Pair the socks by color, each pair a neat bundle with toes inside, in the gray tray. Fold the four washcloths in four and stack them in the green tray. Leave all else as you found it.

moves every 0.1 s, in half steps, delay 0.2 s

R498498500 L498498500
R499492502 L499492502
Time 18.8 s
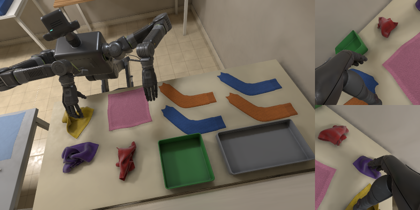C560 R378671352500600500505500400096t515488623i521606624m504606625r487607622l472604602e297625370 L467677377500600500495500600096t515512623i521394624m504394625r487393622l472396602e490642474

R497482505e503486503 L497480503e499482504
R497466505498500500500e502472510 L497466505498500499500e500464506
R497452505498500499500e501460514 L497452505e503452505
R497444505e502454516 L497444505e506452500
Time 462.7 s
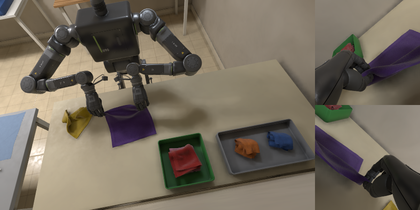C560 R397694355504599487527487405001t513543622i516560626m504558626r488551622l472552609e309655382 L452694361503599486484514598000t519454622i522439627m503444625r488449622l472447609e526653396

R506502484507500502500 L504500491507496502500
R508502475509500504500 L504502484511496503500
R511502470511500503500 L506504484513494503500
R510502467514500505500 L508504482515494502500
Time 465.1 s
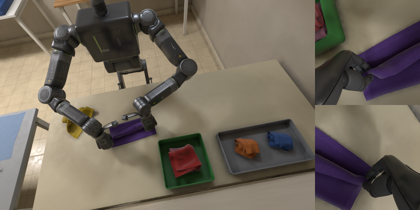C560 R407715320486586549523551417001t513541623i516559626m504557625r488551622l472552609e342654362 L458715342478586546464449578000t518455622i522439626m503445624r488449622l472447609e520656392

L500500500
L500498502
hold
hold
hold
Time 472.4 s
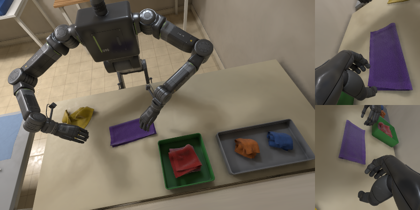C560 R372692320503600501599498488046t515516624i521577625m504578625r487578622l472580609e302642383 L464701339498600498578503562049t515485625i521422625m504421625r487421622l472419610e540642407

R465498517500470500500 L497512511499518502500
R467498516500468500500 L496512509499518502500
R469498516501468498500e501494498 L498512509499518502500
R471498517501468498500 L498512509499520502500
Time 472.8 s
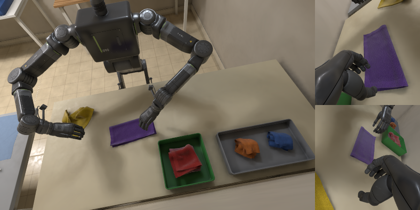C560 R365692323503600501600496508046t515516624i521577625m504578625r487578622l472580609e301642384 L463704341497600499585503552049t515485625i521422625m504421625r487421622l472419610e539643407

R473498515500468498500 L500512506498520500500
R477498514500468500500 L499514504500516500500
R478498512500470500500 L501514504500512500500
R481500513502474500500 L500514502500508502500
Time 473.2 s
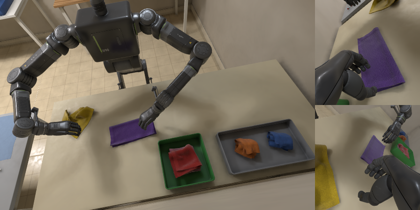C560 R358692327505600502594495533046t515516624i521577625m504578625r487578622l472580609e302642383 L463707343495600498592505539049t515485625i521422625m504421625r487421622l472419610e538645407

R481504513502476500500 L500514502500506500500
R481506513500474500500 L500516502500504500500
R480510511500472500500 L501518504500504500500
R482510511500472500500 L500518502500504500500
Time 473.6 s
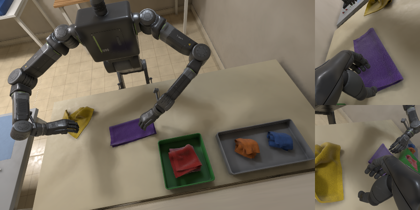C560 R354692329505600504586494550046t515516624i521577625m504578625r487578622l472580609e303642382 L463711343495600499594505533049t515485625i521422625m504421625r487421622l472419610e537647406

R486510512502474500500 L500516502498504500500
R486508510500476500500 L500514502498504500500
R488508509500478500500 L502512501500504500500
R490506509500482500500 L500510502
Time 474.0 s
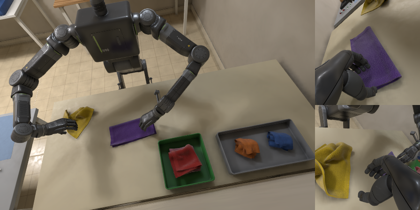C560 R350695331505600505575493566046t515516624i521577625m504578625r487578622l472580609e305643380 L463714343495600499595505530049t515485625i521422625m504421625r487421622l472419610e536649406

R494506508502486500500 L500508502500502500500
hold
R499500502
hold
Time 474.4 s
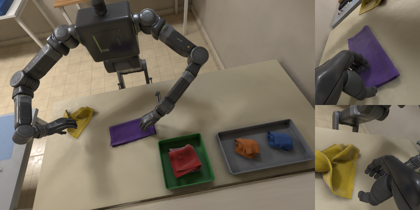C560 R347696332505600506566493575046t515516624i521577625m504578625r487578622l472580609e306643379 L463717343495600499596505528049t515485625i521422625m504421625r487421622l472419610e535650406

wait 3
L500502502
L500504502
L500506502
L500506500
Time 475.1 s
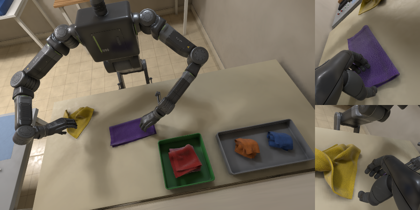C560 R347697332505600506565492576046t515516624i521577625m504578625r487578622l472580609e307644379 L463718343495600499596505528049t515485625i521422625m504421625r487421622l472419610e535651406

L500506500
L500506502
L500506502
Lt500496500i500502500m500501500r500505500l500504500
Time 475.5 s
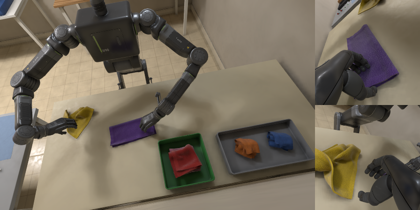C560 R347697332505600506565492576046t515516624i521577625m504578625r487578622l472580609e307644379 L463719343495600499596505528048t515485625i521422625m504421625r487421622l472419610e535651406

L499504502t501487498i500506499m500503499r500506500l500506500
L496504501500500500500t502477495i499511498m500506499
L496504501t503469491i499517497m500509499r500504500l500504500
L496504501500500500500t502476492i499516497m500509499r500504500l500504500
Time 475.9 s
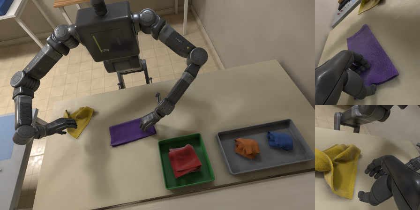C560 R347697332505600506565492576046t515516624i521577625m504578625r487578622l472580609e307644379 L462719343494600498596506528037t515476624i521425625m504424624r487426622l472423610e535652406

L497504503i500513498m500508499r500506500l500506500
L497504503500500500500t501492497i500511497m500507499r500506500l500507500
L497504503t500496499i500509498m500505500r500506500l500506500
L496506501500500502500t500492497i500511497m500506499l500505500
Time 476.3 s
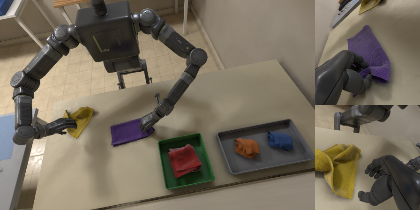C560 R347697332505600506565492576046t515516624i521577625m504578625r487578622l472580609e307644379 L461719342494600498596507528006t517455618i520436624m504433623r487432622l472429610e534652405

L494506501t500493498i500510498r500504500l500504500
Lt501488495i500512496m500506499
L495504503t501486494i500513496m500506499r500502500l500502500
L495504503t501485494i499514496m500506499r500502500
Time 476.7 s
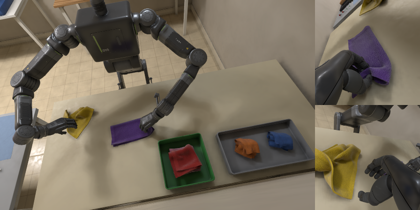C560 R347697332505600506565492576046t515516624i521577625m504578625r487578622l472580609e307644379 L460719342492600498596508528004t517456619i521438624m504436623r487438622l472436610e534653405

L494506501500502500500t501484493i499514495m500506498r500502500l500502500
L494506501i499515495m501507498r500502500
L494504501500500500500t501483493i500516495r500502500l500502500
Lt501483492
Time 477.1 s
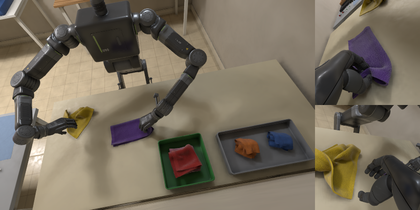C560 R347697332505600506565492576046t515516624i521577625m504578625r487578622l472580609e307644379 L459719341492600498596508527003t517455620i521438625m504438624r488440622l472438610e533653405

L495506503500500502500t501482492i499517494m500508498r500502500l500502500
L495506503m500508497
L497504503m500508497
Lt501481491i500518493r500501500l500501500
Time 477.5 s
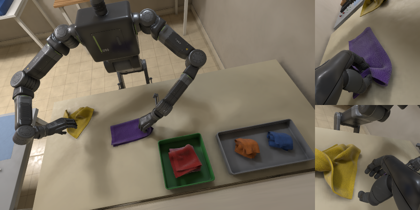C560 R347697332505600506565492576046t515516624i521577625m504578625r487578622l472580609e307644379 L458719341491600497596509528002t518455620i521438625m504439625r488442622l472440610e533653404

Lm500508497
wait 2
L499496502501500498500r500501500l500501500
L494488501500500494500
L490476500502502493500
L488468501502502491500m501508497
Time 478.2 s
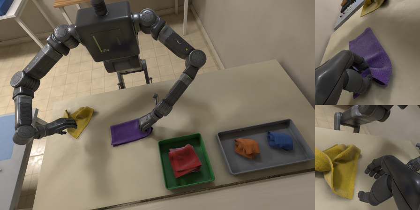C560 R347697332505600506565492576046t515516624i521577625m504578625r487578622l472580609e307644379 L458719341491600498596509528002t518455620i521438625m504439625r488444622l472442610e533653404

L489462499502500491500t501481490i498519493
L489466499502500491500
L491470498t501480490
L494476501501500496500m500508497r500501500
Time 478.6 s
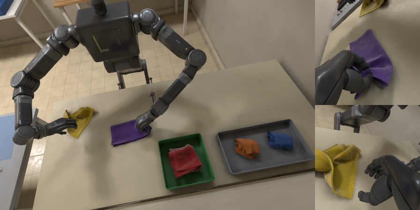C560 R347697332505600506565492576046t515516624i521577625m504578625r487578622l472580609e306644379 L456714341497600499596503527002t518455620i521438625m504440625r488444622l472442610e532650401

Ll500501500
L500494502
Lm500508497
hold
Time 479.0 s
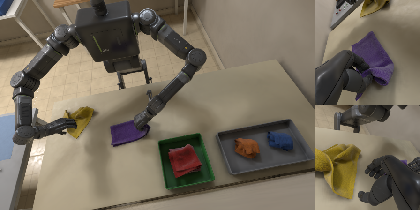C560 R347697332505600506565492576046t515516624i521577625m504578625r487578622l472580609e306644379 L454709340500600500596500527001t517455621i520438625m504440625r488445622l472443610e531647399

hold
Li500520493
L496492501501500498500
L487484499503500495500t502479490
L476472496502500491500m501509496r500501500l500501500
L470466495503500487500t502478489
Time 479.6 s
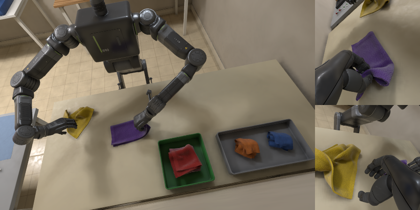C560 R347697332505600506565492576046t515516624i521577625m504578625r487578622l472580609e306644379 L454709340501600501596499527001t517456621i521439626m503440625r488445622l472443610e531647399

L465464492502502485500i499520492
L463466491504502484500r500501500
L461474491504500484500e458472457
L461482491504500484500m501509496
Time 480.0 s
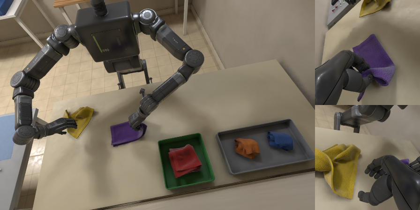C560 R347697332505600506565492576046t515516624i521577625m504578625r487578622l472580609e306644379 L449703339509600503596491527001t517455621i522439626m504441625r488446622l472444610e526643392

L459492492504500484500
L456498490504500483500
L454500489504502483500
L452500489503502481500
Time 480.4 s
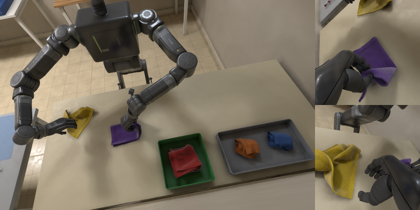C560 R347697332505600506565492576046t515516624i521577625m504578625r487578622l472580609e306644379 L442700337518598506595481526001t518456621i523439626m504441625r488447622l472444609e517639384

L452502491503500481500t501477488
L454504491503500481500
L456512490504500483500l500501500
L458524490504502484500
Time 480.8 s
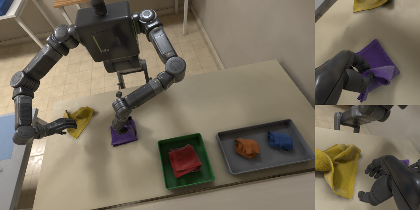C560 R347697332505600506565492576046t515516624i521577625m504578625r487578622l472580609e306644379 L432700334532594509591466524000t518456622i523440626m504441625r488447622l472444609e503637376

L459534492504502484500
L461538493504502484500
L466538494502500485500
L472536495
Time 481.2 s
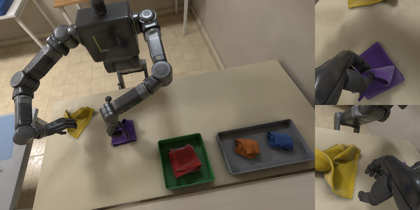C560 R347697332505600506565492576046t515516624i521577625m504578625r487578622l472580609e306644379 L423705332544589512586455522000t518456622i523440626m504441625r488447622l472445609e488638371

L478532495499500494500
L483528498499500496500e462524505
L488520501e470522503
hold
